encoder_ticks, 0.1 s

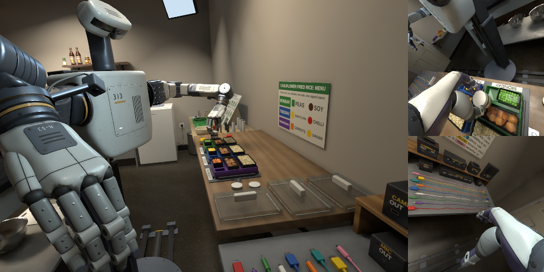R joints 63 97 -50 126 -104 71 -136, 440 -420 231, 0 0 -100, 98 -18 0, 96, tips 15 -12 123, 21 106 124, 4 106 125, -13 107 122, -28 104 102. L joints 93 109 -98 112 122 -95 -102, 252 464 118, -2 1 -100, 26 96 1, 33, tips 16 -21 124, 24 -70 125, 6 -69 125, -10 -43 56, -22 -41 51. Torso joints 687. Base. Camera 655 -561 400, -40 88 -27, 92 40 -7
2768,3147,1484,3482,862,2861,497,96,15,-12,123,21,106,124,4,106,125,-13,107,122,-28,104,102,3111,3290,928,3319,3440,970,886,33,16,-21,124,24,-70,125,6,-69,125,-10,-43,56,-22,-41,51,687,0,0,2048

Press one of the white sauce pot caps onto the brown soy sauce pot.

2766,3145,1483,3482,859,2860,499,96,15,-12,123,21,106,124,4,106,125,-13,107,122,-28,104,102,3121,3325,880,3375,3422,1008,890,18,17,-40,120,22,-61,123,6,-59,121,-10,-42,56,-21,-41,52,688,0,0,2048
